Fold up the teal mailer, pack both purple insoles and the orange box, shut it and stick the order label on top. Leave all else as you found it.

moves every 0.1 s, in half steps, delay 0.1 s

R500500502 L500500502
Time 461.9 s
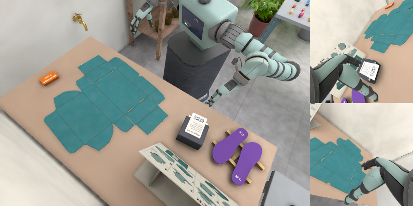C559 R494636434500600500417500445081t513490603i518589604m503590605e486586517 L579661355500600500583500555080t513510603i518411604m503410605e663647387

R503492503 L501492504e502488501
R503478505e509478504 L503478505e507468504
R503460505499500502500e514460507 L505462505499500502500e510450506
R506448507e516450508 L505450505e509438504
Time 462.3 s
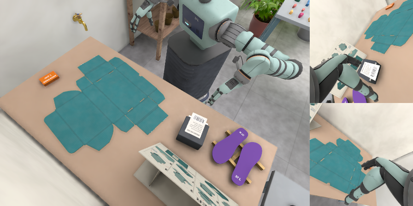C559 R494632434500600500417500445081t513490603i518589604m503590605e487584517 L579657355500600500583500555080t513510603i518411604m503410605e663644388

R503450505e516452506 L503448503e504438499
R499458502e514456505 L498456500e501444498
R498466499e511460503 L498464500e504448499
R498466500e511460502 L498464500e504450501
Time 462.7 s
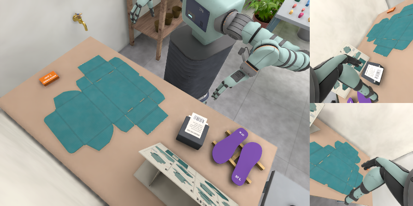C559 R494622435499600500417499445081t513490603i518589604m503590605e491574519 L580648356499600500584501555080t513510603i518411604m503410605e665631388

R499470502e509462502 L500466502e502452500
R498480500500500498500e506468499 L500478502500500498500e502460500
R498496500 L499496502
hold
